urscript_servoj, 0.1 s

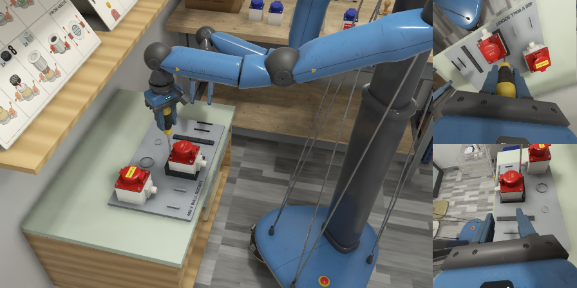R joints 46 -2 107 52 -108 94, 413 -315 163, 43 64 -64, 83 -55 0, 47. L joints -39 57 38 0 -96 -40, 584 -186 233, 0 0 -100, 98 20 0, 30. Torso joints 845. Base. Camera 868 694 1025, -33 -64 -69, -89 46 -1
servoj([0.7941, -0.0425, 1.8593, 0.9110, -1.8849, 1.6319]) # right
rq_move(126) # right
servoj([-0.6722, 0.9962, 0.6710, 0.0016, -1.6678, -0.6959]) # left
rq_move(173) # left
set_torso([0.845])
set_base([0.000, 0.000, 0.0000])

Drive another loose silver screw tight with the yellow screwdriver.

servoj([-0.6730, 0.9904, 0.6844, 0.0019, -1.6750, -0.2240]) # left
rq_move(255) # left
set_base([0.000, 0.000, 0.0003])
